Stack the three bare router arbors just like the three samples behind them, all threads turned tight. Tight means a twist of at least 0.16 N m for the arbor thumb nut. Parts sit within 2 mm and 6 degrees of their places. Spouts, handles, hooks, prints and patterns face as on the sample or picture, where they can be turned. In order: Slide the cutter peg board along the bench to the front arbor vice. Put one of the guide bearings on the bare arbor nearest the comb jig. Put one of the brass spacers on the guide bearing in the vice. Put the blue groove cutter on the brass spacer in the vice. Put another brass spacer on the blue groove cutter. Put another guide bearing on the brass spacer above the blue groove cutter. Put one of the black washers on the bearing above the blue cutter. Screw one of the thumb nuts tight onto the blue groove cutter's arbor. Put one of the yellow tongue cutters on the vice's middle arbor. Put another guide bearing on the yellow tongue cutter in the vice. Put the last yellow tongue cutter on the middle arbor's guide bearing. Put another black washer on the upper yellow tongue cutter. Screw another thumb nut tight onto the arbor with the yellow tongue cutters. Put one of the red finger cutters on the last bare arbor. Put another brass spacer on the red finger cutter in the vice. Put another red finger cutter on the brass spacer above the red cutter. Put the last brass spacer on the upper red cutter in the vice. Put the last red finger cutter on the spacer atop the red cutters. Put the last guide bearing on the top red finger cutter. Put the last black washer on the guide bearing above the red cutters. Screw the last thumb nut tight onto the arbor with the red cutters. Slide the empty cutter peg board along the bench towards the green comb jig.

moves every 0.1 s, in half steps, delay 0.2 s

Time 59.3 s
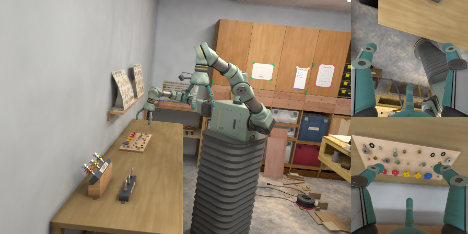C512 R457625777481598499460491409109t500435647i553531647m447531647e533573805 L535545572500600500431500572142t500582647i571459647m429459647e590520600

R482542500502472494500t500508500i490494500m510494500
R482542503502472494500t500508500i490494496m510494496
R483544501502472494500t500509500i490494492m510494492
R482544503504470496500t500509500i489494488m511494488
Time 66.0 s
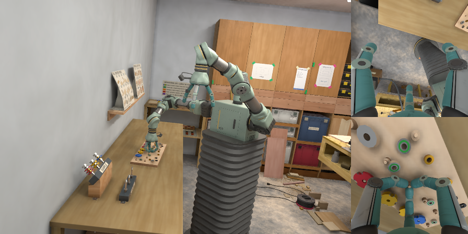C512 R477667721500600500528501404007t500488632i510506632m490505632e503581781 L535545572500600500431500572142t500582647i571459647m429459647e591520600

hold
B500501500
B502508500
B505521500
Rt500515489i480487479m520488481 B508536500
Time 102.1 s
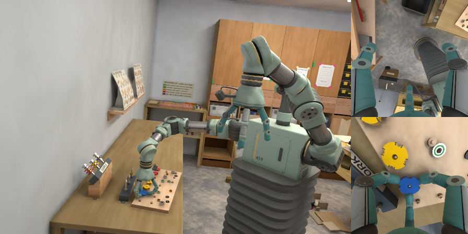C512 R481666566500600500550500413041t500471633i525514633m476514633e511589628 L558545445500600500431500572142t500582647i571459647m429459647e614520473

Rt500504498i490494495m509494495
Rt500511494i483490489m516491489
Rt500514493i480489487m519489487
R501494501
R503484503i482490488m518490489
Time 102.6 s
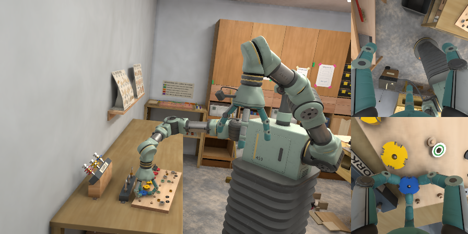C512 R481666565500600500550500413038t500472632i523513631m477513631e511589627 L558545445500600500431500572142t500582647i571459647m429459647e614520473

R503466503
R502436504501504501500
R499410507501508501500
R489388522500514500500
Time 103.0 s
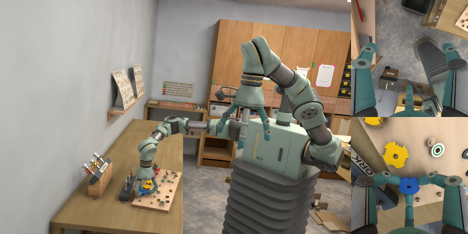C512 R481662566500600500550500413038t500472632i523513631m477513631e511587628 L558545445500600500431500572142t500582647i571459647m429459647e614520473

R478386542500516500500
R462402570500520500500
R450428595500522500500
R440456613500522500500
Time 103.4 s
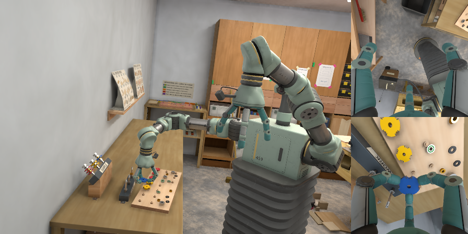C512 R477645573500600500541500409038t500472632i523513631m477513631e512581633 L558545445500600500431500572142t500582647i571459647m429459647e614520473

R434476620500522500500
R432490624500522500500
R435496619501520501500
R446502600501518501500
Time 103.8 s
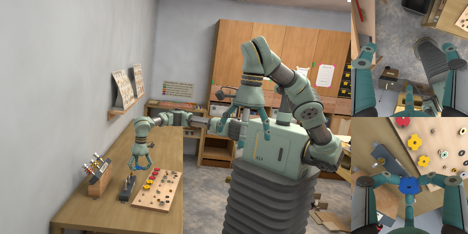C512 R467641591500600500530500405038t500472632i523513631m477512631e516579641 L558545445500600500431500572142t500582647i571459647m429459647e614520473

R462506573501512501500
hold
R493502520
hold
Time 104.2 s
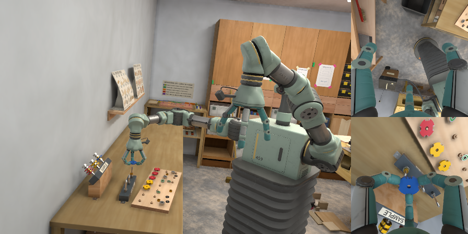C512 R460642603500600500524500403038t500472632i523513631m477512631e518579644 L558545445500600500431500572142t500582647i571459647m429459647e614520473

Rt500513493i483489489m517491490
R503496500
hold
hold
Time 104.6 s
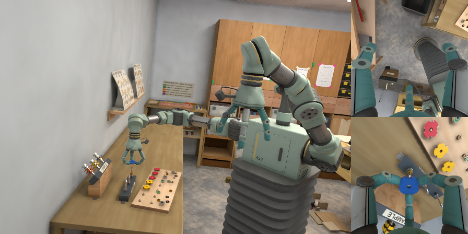C512 R460642603500600500524500403038t500472632i523512631m477513631e518579644 L558545445500600500431500572142t500582647i571459647m429459647e614520473

R504502498
R504506498
R504510498
R503510497
R503512497
